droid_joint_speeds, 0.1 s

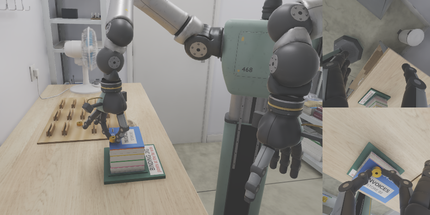R joints -25 131 5 116 -50 22 -116, 442 -429 128, 0 1 -100, -31 -95 -1, 18, tips 0 -18 145, 23 104 128, 0 18 146, -23 104 128. L joints 118 1 -120 75 -68 34 -48, 592 -1 177, 1 -1 -100, 86 -51 2, 126, tips 0 73 145, 23 -71 147, 0 -71 147, -23 -71 147. Torso joints 775. Base. Camera 1077 -92 485, -90 -27 -34, -29 96 3

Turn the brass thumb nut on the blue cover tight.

[-0.02, -0.25, 0.19, 0.01, -0.26, -0.14, 2.12, 0.97, 0.000, 0.000, 0.000, 0.000, 0.000, 0.000, 0.000, 0.000, 0.000, 0.000, 0.000, 0.000, 0.00, 0.00, 0.01, 0.01, 0.00, -0.01, 0.01, 0.00, 0.000, 0.000, 0.000, 0.000, 0.000, 0.000, 0.000, 0.000, 0.000, 0.000, 0.000, 0.000, 0.000, 0.000, 0.000, 0.00]
